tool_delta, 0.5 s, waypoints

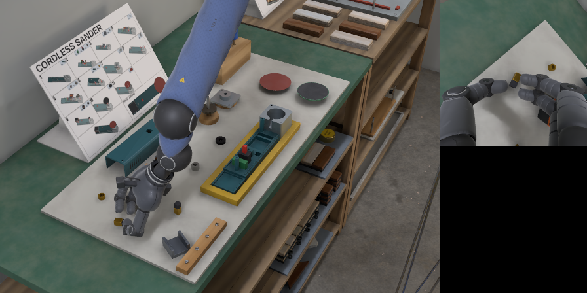R -237 1119 1098, -51 85 11, -18 -23 95, 19, tips 0 -22 158, 15 20 160, -15 19 160. Base. Camera 1158, 0 63 77, 100 0 0

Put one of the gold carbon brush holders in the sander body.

R498500523499502499501t500500500i500500500m500499500 B500500500
